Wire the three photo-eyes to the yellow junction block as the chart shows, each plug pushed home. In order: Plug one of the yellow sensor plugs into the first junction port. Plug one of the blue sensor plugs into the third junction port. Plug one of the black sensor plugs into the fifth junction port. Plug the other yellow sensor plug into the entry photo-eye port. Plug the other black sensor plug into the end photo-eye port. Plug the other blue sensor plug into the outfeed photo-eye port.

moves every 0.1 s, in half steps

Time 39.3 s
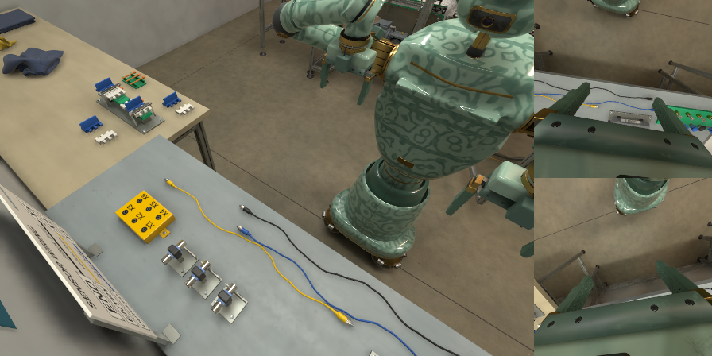C552 R548609404500600500573500432110e513582460 L593608297500600500574500432110e663572301

L501498502
R501500502
B502500500
B504500501
B506500501
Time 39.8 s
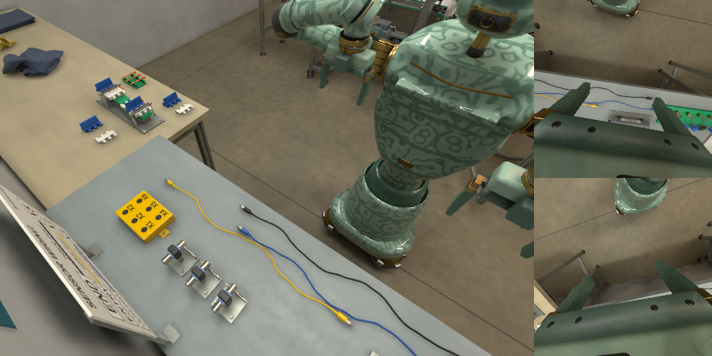C552 R547609403500600499573500432110e512582459 L592608296500600500574500432110e662572300

B508500501
B511501501
R500498500 L500500500 B512501502
B514500502
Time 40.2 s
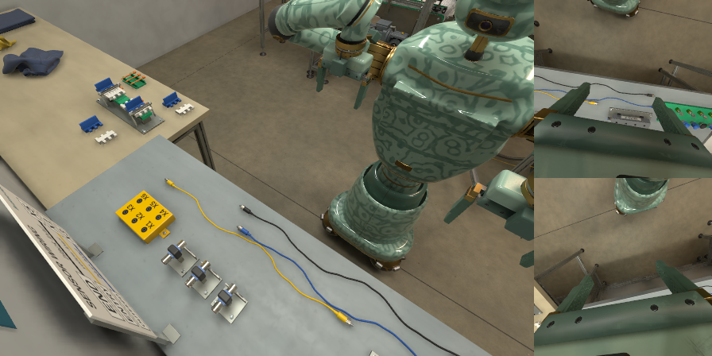C552 R544609398500600500574500432110e509582455 L590608292501600500574500433110e660572297

B516500503
B517501503
B518501503
B520501503
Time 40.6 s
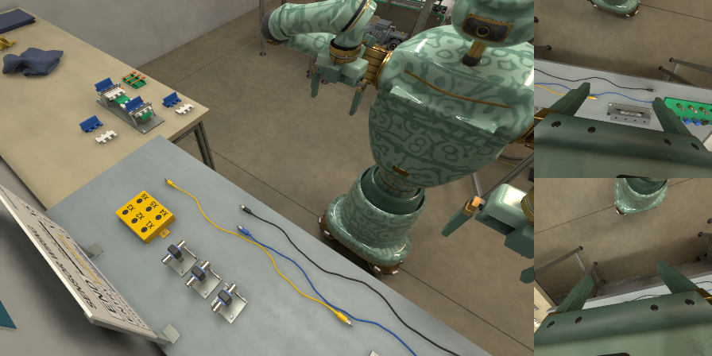C552 R540609392500600500574500433110e504582448 L586608286500600500575500433110e656572292

B521501503
R500500500 B522501503
B523500503
B524500504
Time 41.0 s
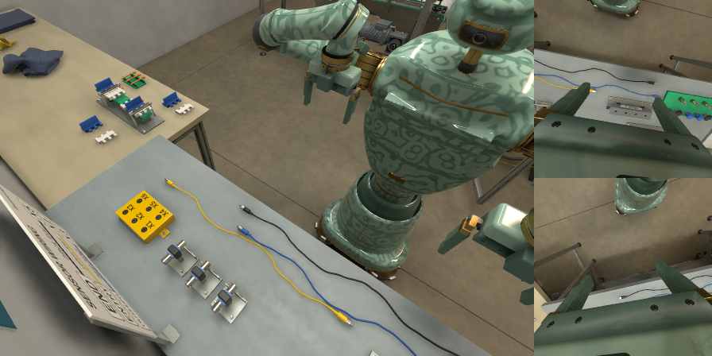C552 R534609383500600500575500434110e498582440 L581608278500600500575500434110e651572284

B525501504
B525501504
B525501504
B525501504
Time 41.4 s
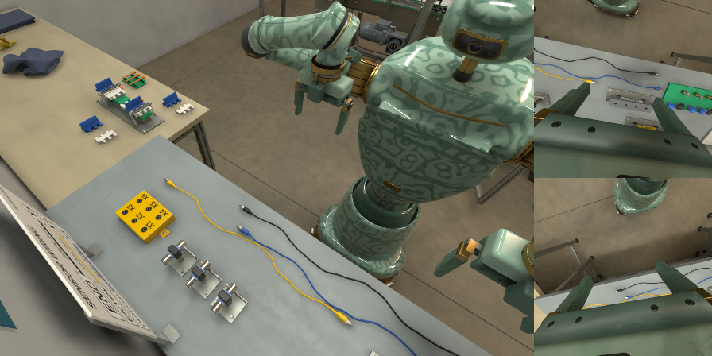C552 R527609373500600500576500435110e491582430 L576608269501600500576500435110e646572276

B525501504
B525501504
B525501503
B524501503
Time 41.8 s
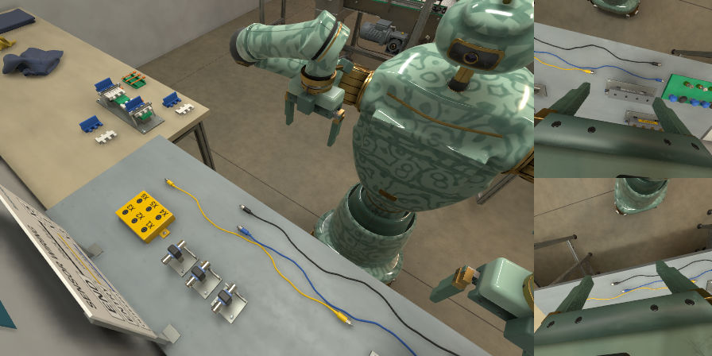C552 R521609364500600500577500436110e484582419 L571608259500600500577500436110e641572268

B523501504
B522501504
B521501503
B520500503
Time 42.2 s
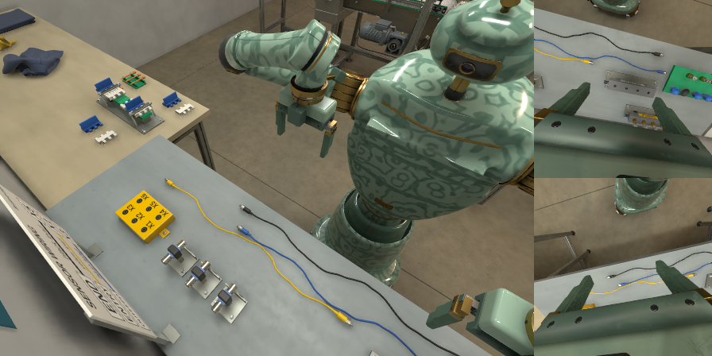C552 R515609355500600500577500436110e478582410 L566608251500600500577500437110e636572260

B518500503
B517501502
B516501502
B514500502
